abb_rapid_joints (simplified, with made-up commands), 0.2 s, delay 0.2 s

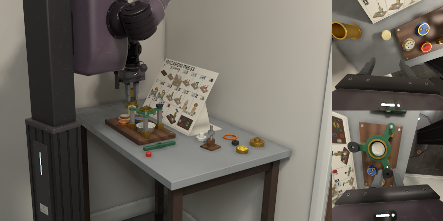R joints 116 -10 -125 108 -45 13 -58, 334 66 161, 0 1 -100, -99 12 0, 28. L joints 107 53 -126 105 -66 4 94, 455 282 162, 0 0 -100, -71 -71 0, 70. Torso joints 755. Base. Camera -910 -1163 630, 74 61 -29, 64 -76 2
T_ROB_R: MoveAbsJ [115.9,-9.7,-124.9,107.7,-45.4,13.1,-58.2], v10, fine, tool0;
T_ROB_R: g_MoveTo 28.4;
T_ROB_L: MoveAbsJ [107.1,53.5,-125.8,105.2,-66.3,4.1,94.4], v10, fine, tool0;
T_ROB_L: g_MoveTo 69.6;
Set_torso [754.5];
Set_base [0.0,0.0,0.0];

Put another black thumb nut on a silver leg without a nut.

T_ROB_R: MoveAbsJ [112.3,-9.9,-125.7,106.1,-46.4,10.6,-59.6], v80, fine, tool0;
T_ROB_R: g_MoveTo 0.0;
T_ROB_L: MoveAbsJ [107.2,53.5,-125.8,105.3,-66.4,4.1,94.4], v10, fine, tool0;
